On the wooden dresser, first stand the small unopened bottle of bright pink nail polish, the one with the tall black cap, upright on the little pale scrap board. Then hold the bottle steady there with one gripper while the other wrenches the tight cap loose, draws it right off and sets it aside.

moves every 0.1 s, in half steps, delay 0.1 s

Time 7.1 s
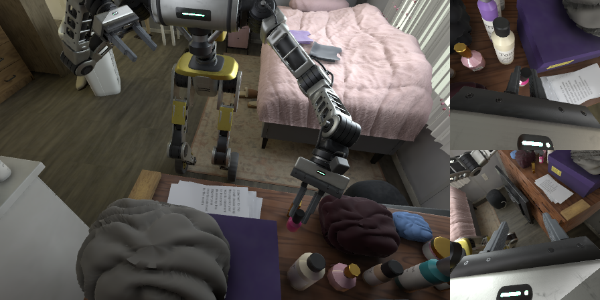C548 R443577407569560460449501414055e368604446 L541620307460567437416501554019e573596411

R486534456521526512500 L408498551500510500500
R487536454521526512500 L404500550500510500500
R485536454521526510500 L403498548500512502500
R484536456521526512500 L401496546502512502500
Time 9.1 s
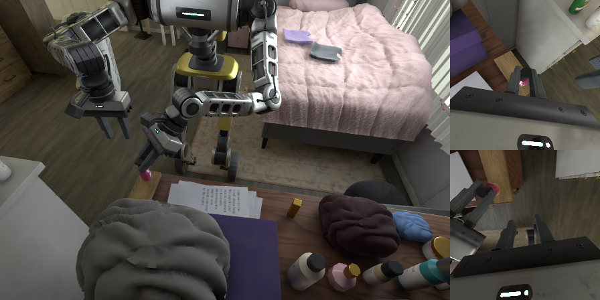C548 R427615361503600496400503506040e382578418 L443625343440567456441500581019e535609404

R497510488506508505500 L498524500
L502514500
R500500498
hold
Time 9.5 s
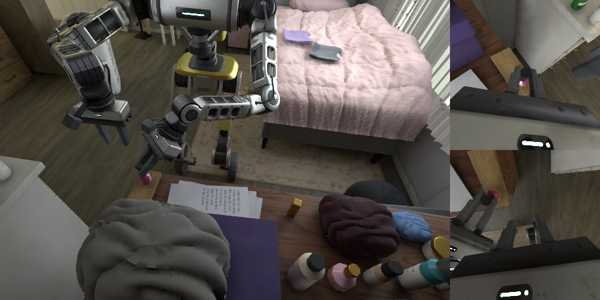C548 R427617358500600500401500511040e386577416 L442629343440567456441500581019e534611405

L500500500
R500500500500504500500 L500500500500500500536
R500500500500522500500e494486501
R500502500500544500500
R500500500500566500500
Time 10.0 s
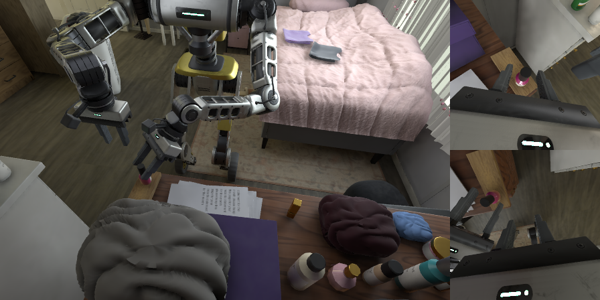C548 R427617358500600500402500518040e386576416 L442630343440567456441500581055e534611405

R500500500500582500500
R500500500500588500500
R500500500500590500500
R500500500500592500500e500500500 L500504500498500502500
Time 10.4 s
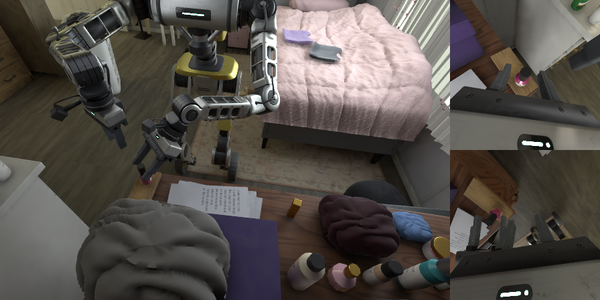C548 R426617358500600500428500569040e386577416 L442630343440567456441500581055e534611405

R500500500500592500500e496488500 L498508500495500506500
R500500500500592500500 L498514500493500511500
R500500500500592500500 L498518498488500517500
R500500500500592502500 L498524496484500520500
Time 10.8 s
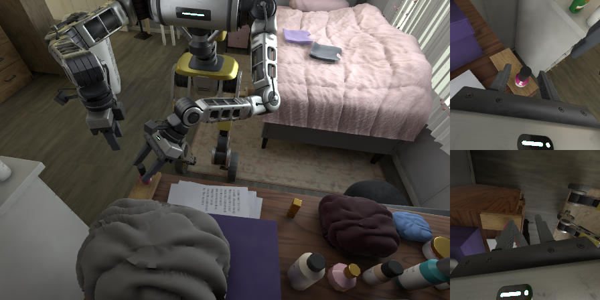C548 R426617358500600500489500599040e385576416 L442631343437563454441500581055e535613407

R500500500500588502500 L498528498483500524500
R502500500500572500500 L498526498484500522500
R500500500500554500500 L498522500486500519500
R500500500500530500500 L500514500491500513500
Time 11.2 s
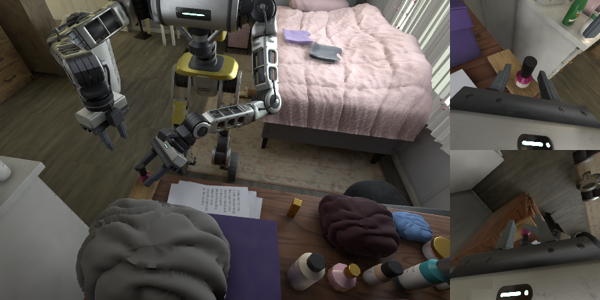C548 R427617358500600500551500586040e386577416 L442637342428545448441500581055e539620414

R502500500500510500500 L500508500495500508500
R509502493 L500504500498500504500
R520504484
R537508470
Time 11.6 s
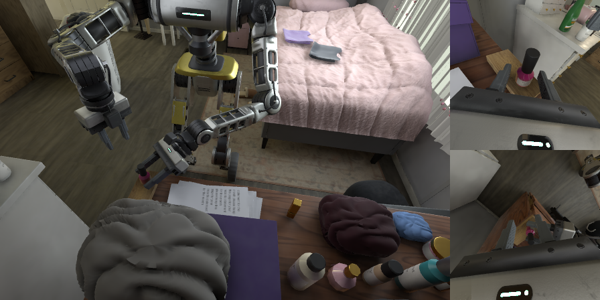C548 R427617358500600500562500578040e387578415 L442639342425537446441500581055e540622417

R555512457
R559518454
R555522455
R541520468
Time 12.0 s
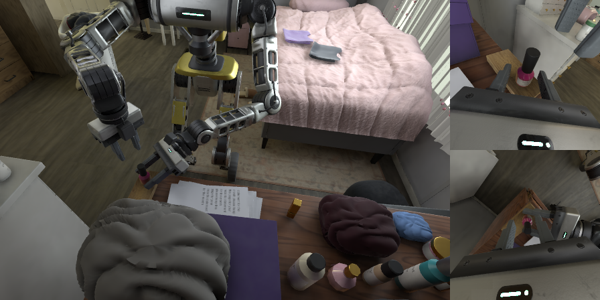C548 R438620349500600500562500578040e400576410 L442639342425537446441500581055e540622417

R526516481
hold
hold
R500500500
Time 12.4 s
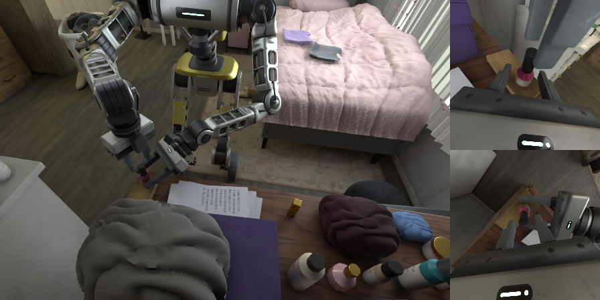C548 R444623344500600500562500578040e410575407 L442639342425537446441500581055e540622417

hold
R500502500 L500500500500500500460
R500508500 L500500500500500500460
R500516498 L500500500500500500460
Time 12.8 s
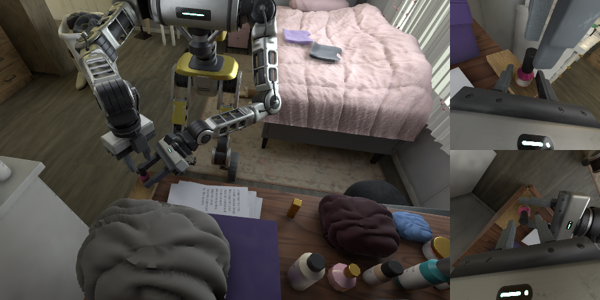C548 R444623344500600500562500578040e410575407 L442639342425537446441500581032e540622417

R500526498 L500500500500500500490
R502532498 L500500500500500500490
R500530500 L500500500500500500490
R500520500
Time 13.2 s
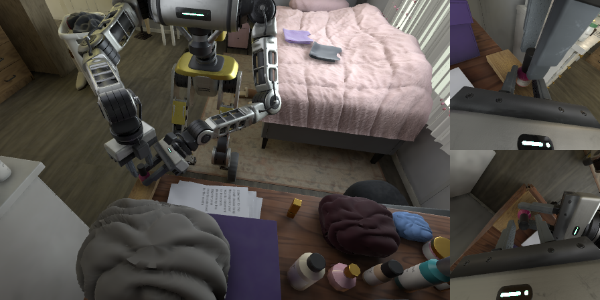C548 R444629344500600500562500579040e411578408 L442639342425537446441500581029e540622417

R500510498
R500504500
hold
hold
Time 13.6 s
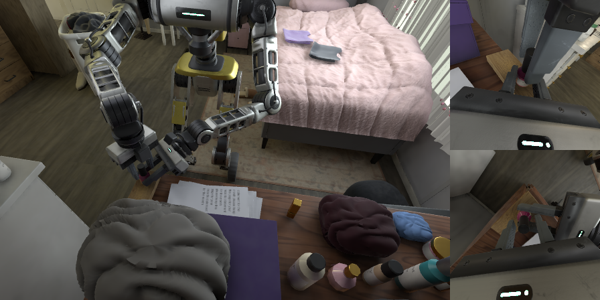C548 R444631344500600500562500579040e411579408 L442639342425537446441500581029e540622417

hold
R500500500500500500460
hold
hold
hold
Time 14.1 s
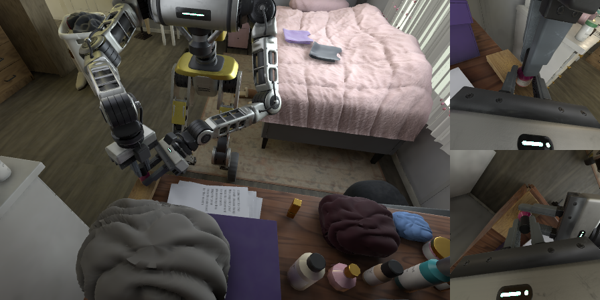C548 R444631344500600500562500578018e411579408 L442639343425537446441500581029e540622417

R502500500500490500500
R502500500500472500500
R502500500500444498500
R500500502502418498500
